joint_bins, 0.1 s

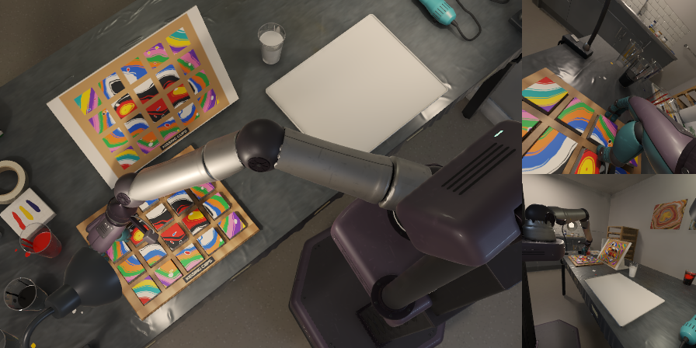R joints -47 77 18 51 22 30 -67, 389 619 32, 0 0 -100, -14 99 0, 53, tips 13 13 124, 24 82 126, 7 80 126, -10 43 56, -22 42 51. Torso joints 708. Base. Camera -64 463 1448, 29 -17 -94, -51 -86 0

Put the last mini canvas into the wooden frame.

128 128 128 128 128 128 128 178 128 128 128 128 129 128 128 129 128 128 128 128 128 128 128 128 128 128 128
